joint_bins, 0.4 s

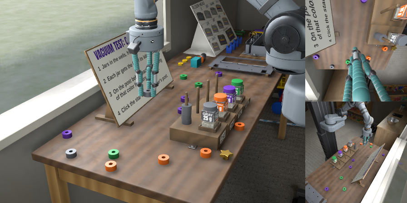R joints -53 65 41 90 -14 56 17, 565 47 163, 2 1 -100, -69 -72 -2, 29. Torso joints 776. Base. Camera 71 939 590, 43 -80 -42, -89 -46 -4

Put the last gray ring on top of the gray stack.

116 173 88 186 135 106 101 45 128 128 128 128
